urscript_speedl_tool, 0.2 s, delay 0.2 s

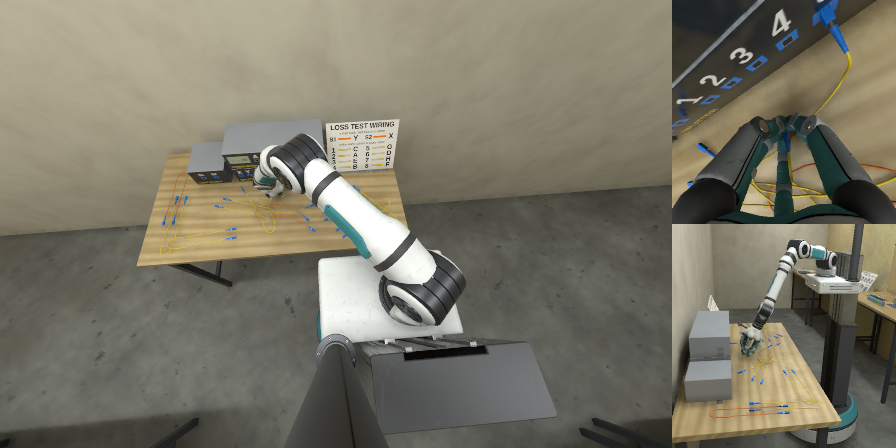R -284 912 605, -6 90 44, 13 44 -89, 23, tips 0 -6 147, 9 0 147, 15 21 150, -16 22 150, -11 1 148. Base. Camera 950, 0 91 41, 100 0 0

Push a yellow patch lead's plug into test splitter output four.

speedl(in_tool([-0.002, 0.007, 0.010, 0.00, 0.00, 0.00]), a=5)
rq_move(224)
set_thumb([0.000, 0.000, 0.000])
set_index([0.000, 0.000, 0.000])
set_middle([0.000, 0.000, 0.000])
set_ring([0.000, 0.000, 0.000])
set_little([0.000, 0.000, 0.000])
set_base([0.000, 0.000, 0.00])
